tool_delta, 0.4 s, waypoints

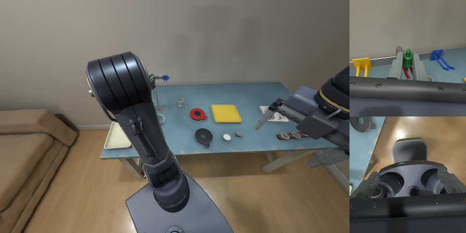R 263 253 134, 0 100 0, 60 0 -80, 110. L -138 377 620, 26 22 94, 96 -1 -26, 17. Camera 746, 0 76 64, 100 0 0

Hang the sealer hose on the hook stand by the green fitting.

R500500500 L498500501499499500535
